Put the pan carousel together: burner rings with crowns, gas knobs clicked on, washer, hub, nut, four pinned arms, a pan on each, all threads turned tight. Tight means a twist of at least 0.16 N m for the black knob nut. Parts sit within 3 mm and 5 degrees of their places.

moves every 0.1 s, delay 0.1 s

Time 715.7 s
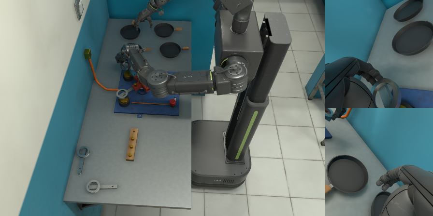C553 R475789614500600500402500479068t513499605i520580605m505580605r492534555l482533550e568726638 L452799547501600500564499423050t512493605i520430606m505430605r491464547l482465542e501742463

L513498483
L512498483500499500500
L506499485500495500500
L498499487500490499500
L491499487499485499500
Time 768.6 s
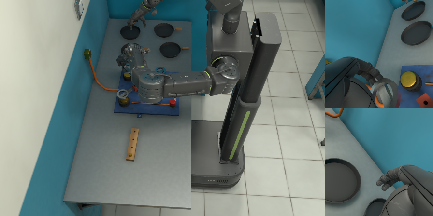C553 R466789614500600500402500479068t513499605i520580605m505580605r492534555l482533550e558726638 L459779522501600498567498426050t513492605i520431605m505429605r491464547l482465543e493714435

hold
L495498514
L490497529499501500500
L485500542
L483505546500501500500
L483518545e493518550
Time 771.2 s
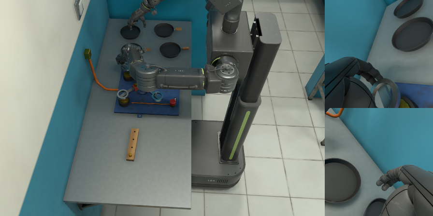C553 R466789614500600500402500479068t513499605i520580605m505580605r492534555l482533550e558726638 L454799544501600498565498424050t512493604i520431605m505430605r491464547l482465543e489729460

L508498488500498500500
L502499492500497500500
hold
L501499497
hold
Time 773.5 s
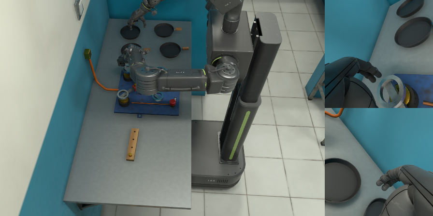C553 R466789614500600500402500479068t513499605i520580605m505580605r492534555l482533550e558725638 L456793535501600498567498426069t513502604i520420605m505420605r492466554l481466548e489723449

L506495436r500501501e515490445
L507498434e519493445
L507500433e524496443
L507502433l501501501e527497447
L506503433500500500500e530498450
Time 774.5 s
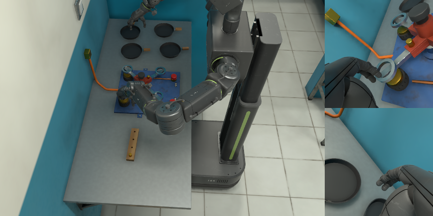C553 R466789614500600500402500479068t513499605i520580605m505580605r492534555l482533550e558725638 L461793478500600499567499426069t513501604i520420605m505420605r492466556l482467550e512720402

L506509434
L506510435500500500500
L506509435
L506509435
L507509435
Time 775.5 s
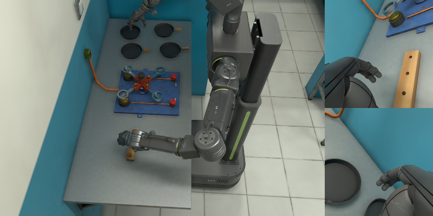C553 R466789614500600500402500479068t513499605i520580605m505580605r492534555l482533550e558726638 L466801422500600500567500426069t513501604i520420605m505420605r492466556l482467550e545729383

L501500494500500500500
hold
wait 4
L500499501
hold
hold
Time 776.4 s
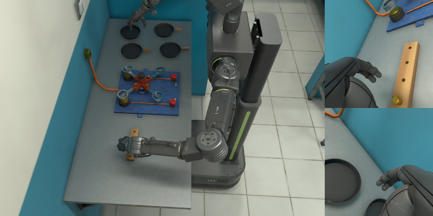C553 R466789614500600500402500479068t513499605i520580605m505580605r492534555l482533550e558726638 L466802418500600500567500426069t513501604i520420605m505420605r492466556l482467550e546729383

L501500501
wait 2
Lt500497500i500503500m500503500
Lt500491500i500508500m500509500
Lt500488500i500512500m500512500
Lt500488500i500512500m500512500
Lt500498500i500501500m500501500
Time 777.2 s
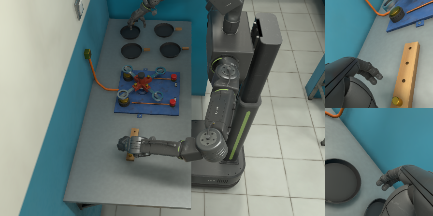C553 R466789614500600500402500479068t513499605i520580605m505580605r492534555l482533550e558726638 L466802418500600500567500426054t513494605i520427605m505428605r492466556l482467550e546729383

Lt501489499i499505500m500505499r500500498l500500499
Lt500497500m500503500r500499500l501500500
Lt500496500i500505500r500499500l500500501
Lt500493499i500505499m500504499l501500500
Lt499500500i500501500m500501500r500501500l500500501
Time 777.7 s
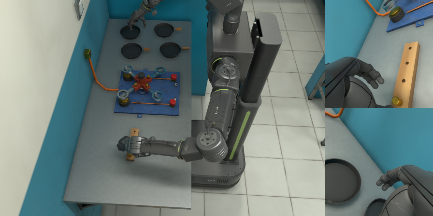C553 R466789614500600500402500479068t513499605i520580605m505580605r492534555l482533550e558726638 L466802418500600500567500426037t513485604i520436605m505436605r492466555l482467550e546729383

Lt500501500r500501500l500500499
Ll499500500
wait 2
L502507500t500495500i500505500m500505500l501500500
L502516500
L502523499i500505500e490500502
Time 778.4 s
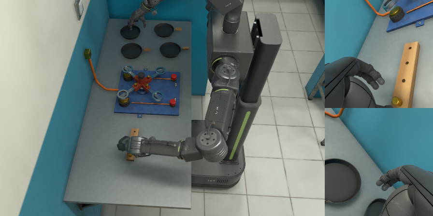C553 R466789614500600500402500479068t513499605i520580605m505580605r492534555l482533550e558726638 L466802418500600500567500426034t513484604i520438605m505437605r492467556l482467550e546729383

L501524499t500496500i500506500m500505500
L501521499t500496500i500505500
L502517500i500506500m500505500
L502510500t500496500i500506500m500505500
Lt500496500i500506500m500505500
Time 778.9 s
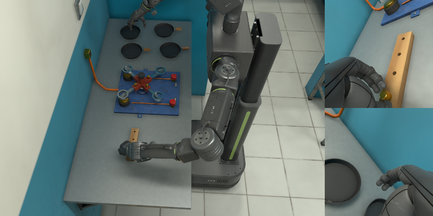C553 R466789614500600500402500479068t513499605i520580605m505580605r492534555l482533550e558725638 L466812418500600500567500426019t513477604i520446606m505445605r492467556l482467550e542730384

Lt500496500i500506500m500505500
Lt500496500i500506500m500505500
Lt500496500i500502500m500505500
Lt500497499i500503499m500501499
L501500500t500492497i499504498m500502498r500499499l500500499
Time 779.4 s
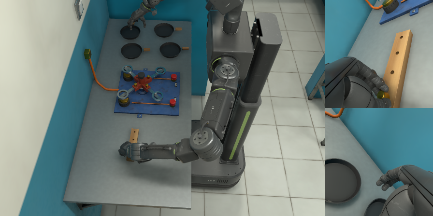C553 R466789614500600500402500479068t513499605i520580605m505580605r492534555l482533550e558725638 L466813418500600500567500426009t513474605i520453606m505451606r492467556l482467550e542731384

Lt501489496i499506497m500503497r500500497l500500498
Li499505498m500504498
Lt501490497i499506498m500505498l501500498
Lm500506498r500500498l501500498
L501497500t501490497r500500498
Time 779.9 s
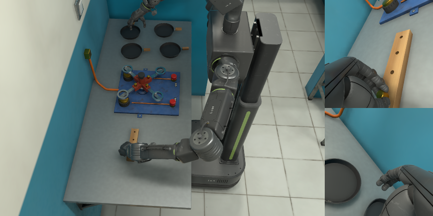C553 R466789614500600500402500479068t513499605i520580605m505580605r492534555l482533550e558725638 L466813418500600500567500426007t513472604i520454605m505450605r492467553l482467548e541731384

L501485501500501500500r500500498l500500498
L501472504500502500500t501489497r500500498l500500498
L501468516500506500500r500500498
L502472529500511500500t502489497m499506497r500500498l500499498
L502477545500516500500
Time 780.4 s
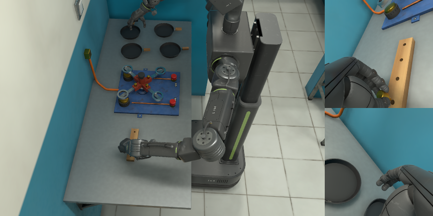C553 R466789614500600500402500479068t513499605i520580605m505580605r492534555l482533550e558725638 L466806420500600500565500424007t513472604i521455605m506451605r492467550l482467545e544729384

L502479556500520500500
L503480562501522500500r500499499l500499499e469492511
L503481564501523500500e466490516
L503481564501523500500e463489518
L503481564500524500500e460491522
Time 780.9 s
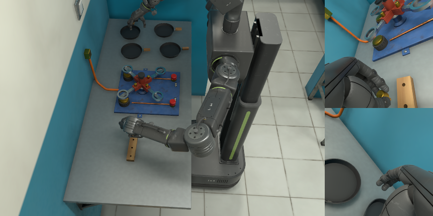C553 R466789614500600500402500479068t513499605i520580605m505580605r492534555l482533550e558725638 L467797443500600500540500408007t513472604i521455605m505451605r492466548l482466543e534726387

L503480563500524500500r499499499e460491525
L503480564501523500500e458492530
L504481564501523500500e458493534
L504481564501523500500e459493538
L503481563500523500500e460495542
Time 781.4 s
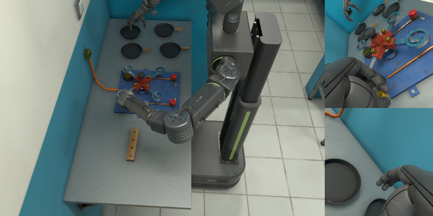C553 R466789614500600500402500479068t513499605i520580605m505580605r492534555l482533550e558725638 L468788472500600499504499400007t513472604i521455605m505451605r491465547l482465543e516722399

L503480563500523500500e462496546
L503480563501523500500e464494551
L503481563501523500500
L503482562501522500500
L503487560501522500500
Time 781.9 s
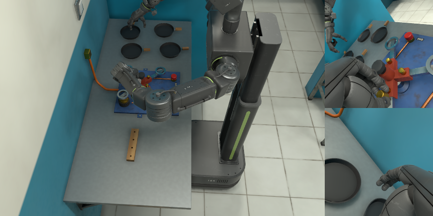C553 R466789614500600500402500479068t513499605i520580605m505580605r492534555l482533550e558725638 L468780501500600499469499405007t513472604i521455605m505451605r491465547l482465543e499719420

L503501552501519500500e480509556
L503517543501516500500e486514549
L502529529501511501500
L502532517500507501500
L501523507
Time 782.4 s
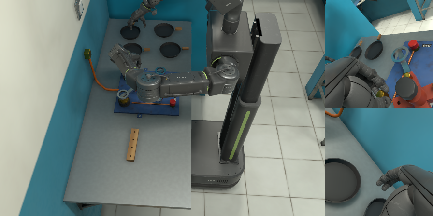C553 R466789614500600500402500479068t513499605i520580605m505580605r492534555l482533550e558726638 L469782524501600500443500418007t513472604i521455605m505451605r491465547l482465543e490724443

hold
hold
hold
hold
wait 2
L501499497
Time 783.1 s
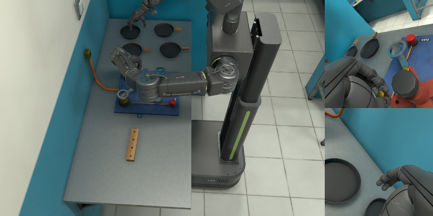C553 R466789614500600500402500479068t513499605i520580605m505580605r492534555l482533550e558726638 L469788526500600499441499419007t513472604i521455605m505451605r491465547l482465543e490727447

hold
hold
hold
hold
L502505498501500500500t500489497i498506498r500499499
L502511498
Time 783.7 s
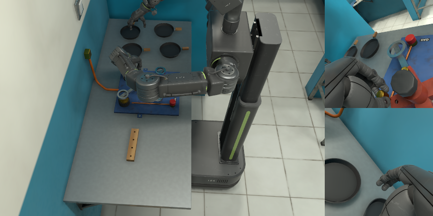C553 R466789614500600500402500479068t513499605i520580605m505580605r492534555l482533550e558726638 L469788525500600499441499419007t513472604i521455605m505451605r491465547l482465543e490727446

L502513498
L501511498
L501510499
L501509499
L501510499
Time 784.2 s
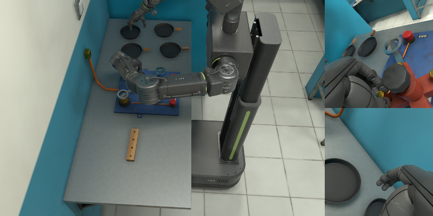C553 R466789614500600500402500479068t513499605i520580605m505580605r492534555l482533550e558726638 L469794525500600500441500419007t513472604i520455605m505451605r491464547l482465543e490731446

L501511499
hold
hold
L502500499
hold
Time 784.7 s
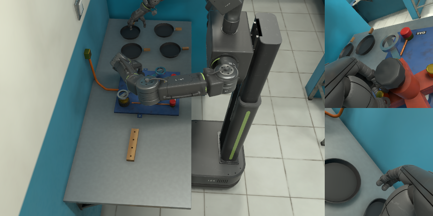C553 R466789614500600500402500479068t513499605i520580605m505580605r492534555l482533550e558726638 L469797525500600500441500419007t513472604i520455605m505451605r491464547l482465543e490733446

L501500499
R501499500500501500500 Lt501491497i499504498m500504498
R499501505500508500500 Lt500497499i500501499m500501499
R498503512500517501500 Lt500501500i500499500m500499500
R496506519500525501500 Lt500501500i500499500m500499500
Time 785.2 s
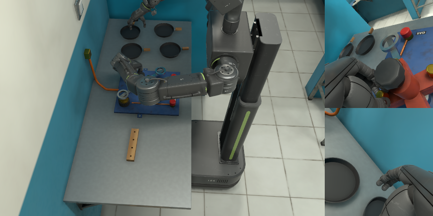C553 R465789615500600500401500485068t513499605i520580605m505580605r492534555l482533550e558726638 L469797525500600500441500419008t513473604i520454605m505450605r491464547l482465543e490733446

R495507523500530501500 Lt500502500i500498500m500498500
R494508524501533501500 Lt500502500i500497500m500498500
R494507525501534501500 Lt500506500i500492500m500494500r500501501l500500501
R494508525501534501500 Lt500507500i499489500m500493500r500502503l501502502
R494507525501534501500e479497495 Lt500504500r500501505l500501504
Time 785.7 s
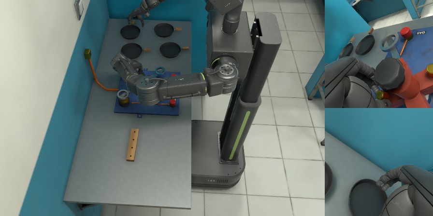C553 R463793626499600500405499532068t513499605i520580605m505580605r492534555l482533550e556726638 L469797525500600500441500419017t512477604i520449605m505446605r491465547l482465543e490733446

R494508525502534501500e476496494 Li500495500l500501503
R494508525502534501500e473496492 L501497499r500500502
R494508524502534501500 L501484499r500499503l500500501e500489499
R494507524501534501500 L501469498500499500500m501500500l500500501e500480496
R494507525501534501500 L500458493500496500500
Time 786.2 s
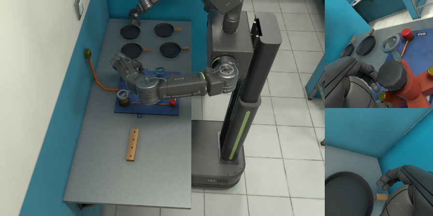C553 R459797638498600502434497575068t513499605i520580605m505580605r492534555l482533550e547725635 L469794525500600500441500419026t512480604i520442605m505441605r492466553l481467547e490732446

R494508525501534500500 L499457486500491500500r500500502l501500501
R494508525502534500500 L498466474500482500500l501500501
R494508524502534500500 L496479463501475499500l501500501e514479455
R494507524502533500500 L495491455501469499500r500501501l500500501e518483451
R495507523501532500500 L495499452500467499500l500500501
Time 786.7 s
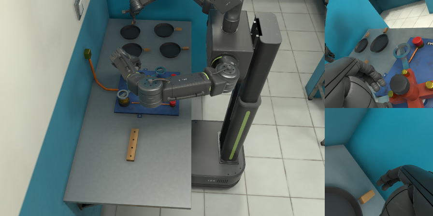C553 R456801650499600504481496598068t513499605i520580605m505580605r492534555l482533550e533726629 L468780515500600500462500407026t512480604i520442605m506442605r492465555l482467548e493721434

R496506520501528500500 L495503452500466500500l500500501
R497505515501522500500 L495505453500466500500
R498502509501513500500 L494506453500466500500e526485464
L494506452500466500500e527486467
L495506452500466499500e527493469
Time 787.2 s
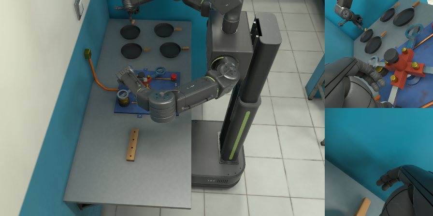C553 R454804657501600505515495599068t513499605i520580605m505580605r492534555l482533550e521732621 L465782494500600500514500401026t512480604i520442605m506442605r492466556l482467549e504714413

L495506452500466499500e528505468
L495507452500466499500e529514468
R501499499 L494507452500466500500e529514471
L494507452499465500500
L494506452499465500500
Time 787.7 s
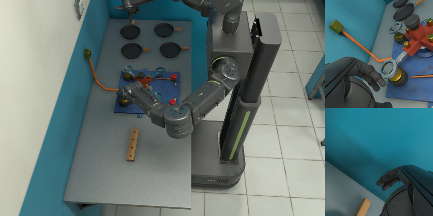C553 R454803657501600505516495599068t513499605i520580605m505580605r492534555l482533550e521732620 L462785472500600501562501422026t512480604i520442605m506442605r492466556l482467549e517716399

L494506453499466500500
L494506454500467500500
L495506460500471500500
L496505468499477500500
L498502481499486500500
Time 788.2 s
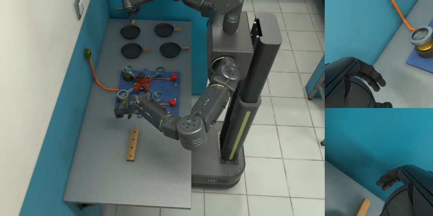C553 R454803657501600505516495599068t513499605i520580605m505580605r492534555l482533550e521732620 L459788453500600501592500461026t512480604i520442605m506442605r492466556l482467549e529720390

hold
hold
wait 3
L501500500
L501500501
hold
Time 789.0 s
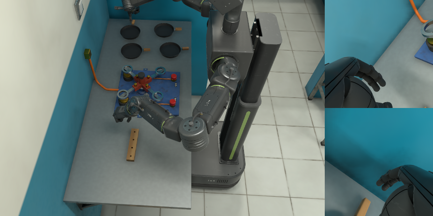C553 R454803657501600505516494599068t513499605i520580605m505580605r492534555l482533550e521732620 L459788450500600500595500469026t512480604i520442605m506442605r492466556l482467549e530721389

hold
hold
R502507499
R502516498
R502523497
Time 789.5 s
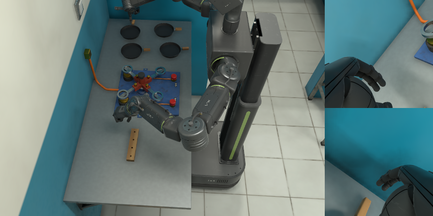C553 R454805657501600505516495599068t513499605i520580605m505580605r492534555l482533550e521733620 L459788450500600500595500469026t512480604i520442605m506442605r492466556l482467549e530721389

R502524498 L501500500
R502521499
R502516499e493509492
R502510499
hold
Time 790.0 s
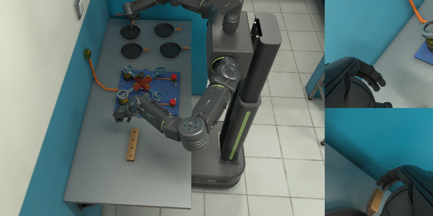C553 R455814657501600505516494599068t513499605i520580605m505580605r492534555l482533550e518738617 L459788450500600500595500469026t512480604i520442605m506442605r492466556l482467549e530721389

hold
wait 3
Rt500505500i500495500m500494500
Rt500511500i500489500m500489500
Rt500512500i500488500m500488500
Rt500512500i500488500m500489500
